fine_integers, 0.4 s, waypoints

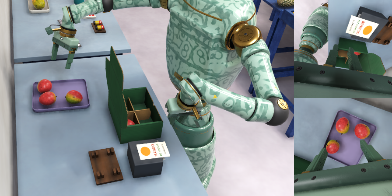R 596 -281 994, 34 10 -94, 26 -97 -1, 85. L 417 290 1027, -11 -32 -94, 94 -34 0, 26. Base. Camera 1072 905 1822, -50 -60 -62, -81 58 9
59604,-28099,99422,-30125,-3944,-5426,8475,41666,29045,102672,23846,16793,-4108,2616,0,0,0

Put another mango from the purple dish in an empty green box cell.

63731,-28786,91700,-29868,-4724,-5802,8475,41651,29062,102660,23844,16790,-4121,2616,0,6,-3
